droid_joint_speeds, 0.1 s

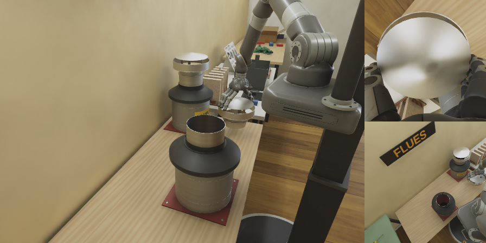R joints 48 56 5 100 -13 29 -107, 455 -372 197, 2 2 -100, 51 86 3, 152, tips 0 -113 162, 30 104 170, 0 108 166, -30 104 169. Torso joints 945. Camera -60 932 809, 51 -72 -47, -82 -58 0

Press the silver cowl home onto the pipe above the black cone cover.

[-0.31, -0.55, -0.15, 0.50, 0.28, 0.05, 0.36, 0.00, 0.000, 0.000, 0.000, 0.000, 0.000, 0.000, 0.000, 0.000, 0.000, 0.000, 0.000, 0.000, 0.000]
